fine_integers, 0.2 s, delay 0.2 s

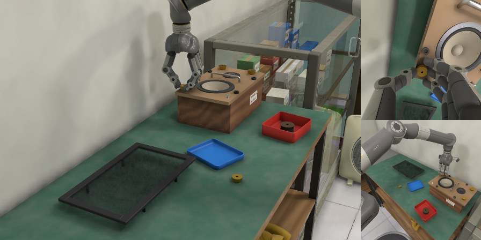R 735 -240 148, -3 0 -100, -100 1 3, 23, tips 0 -21 175, 30 15 176, 0 25 178, -30 16 176. Base. Camera 378 1218 683, 22 -88 -41, -97 -24 -1
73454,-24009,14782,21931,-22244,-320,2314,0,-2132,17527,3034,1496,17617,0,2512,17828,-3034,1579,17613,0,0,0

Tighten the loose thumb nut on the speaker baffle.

73276,-24149,14763,16314,-26683,-430,848,0,-1358,17209,3034,1569,17626,0,1701,17623,-3034,1601,17612,-12,0,-4
